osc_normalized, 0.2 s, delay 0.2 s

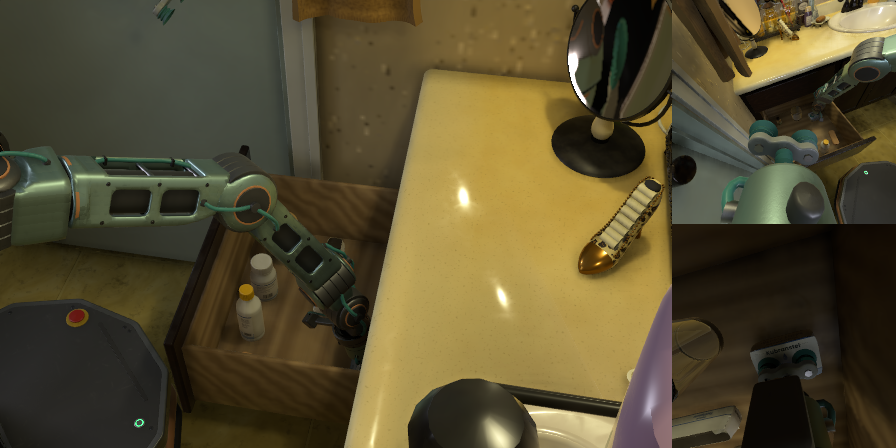R 560 -370 379, 16 -16 -97, -70 -72 1, 40. L 487 60 960, 46 -71 -52, -88 -30 -37, 40. Camera 23 -1140 1803, 36 57 -74, 83 -55 -3

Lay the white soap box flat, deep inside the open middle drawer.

[-0.027, 0.014, 0.090, 0.000, 0.000, 0.000, -1.00, 0.000, 0.000, 0.000, 0.000, 0.000, 0.000, -1.00]
